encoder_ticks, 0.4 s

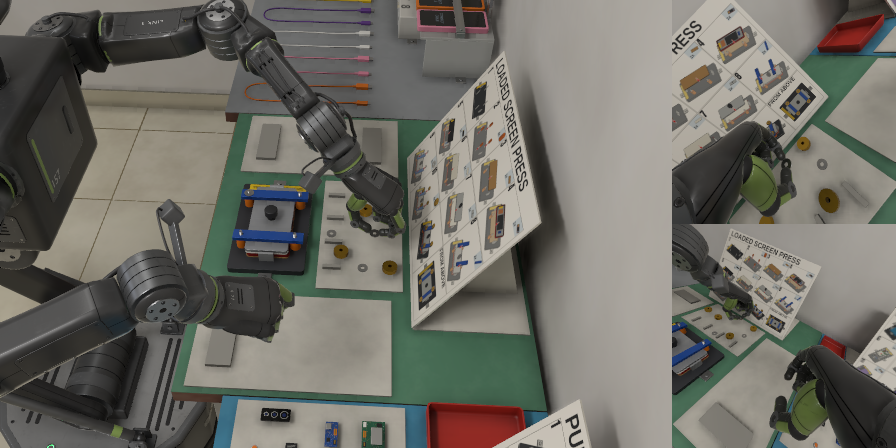R joints 125 76 -112 107 -74 59 -155, 466 -299 152, -8 33 -94, 98 20 -1, 14, tips 17 27 107, 18 67 108, 6 43 74, -10 40 66, -21 39 60. L joints 100 5 -105 62 78 -55 48, 637 -47 54, 0 0 -100, -96 29 0, 4, tips 18 -32 107, 18 -60 108, 7 -44 67, -10 -41 60, -22 -40 54. Torso joints 296. Base. Camera 607 -860 934, -3 69 -73, 100 6 1
3474,2917,771,3267,1200,2716,279,14,17,27,107,18,67,108,6,43,74,-10,40,66,-21,39,60,3182,2102,857,2748,2937,1425,2596,4,18,-32,107,18,-60,108,7,-44,67,-10,-41,60,-22,-40,54,296,0,0,2048

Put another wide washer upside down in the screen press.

3475,2918,771,3268,1200,2716,280,13,17,26,107,18,67,108,6,44,74,-10,40,66,-21,39,60,3249,2249,832,3028,2884,1399,2738,2,18,-33,106,18,-57,107,7,-45,66,-10,-41,60,-21,-40,55,296,0,0,2048
